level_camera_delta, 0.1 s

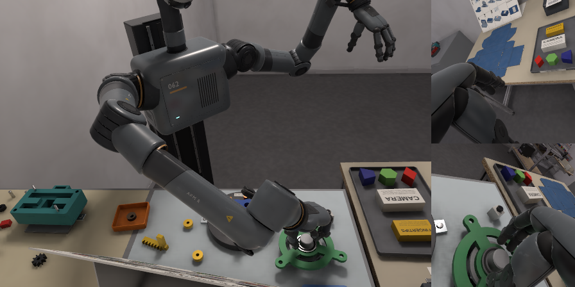R 139 607 435, 1 100 -2, 86 0 52, 44, tips 17 17 123, 26 77 124, 6 77 125, -13 40 67. L 438 383 945, 0 100 0, -53 0 85, 96, tips 17 13 122, 29 -106 123, 6 -107 125, -18 -107 121. Base. Camera 663, -7 58 81, 99 12 0

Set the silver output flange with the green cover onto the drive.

R500504500500500500500t500500500i500500500m500500500r500500500 L500500500 B500500500
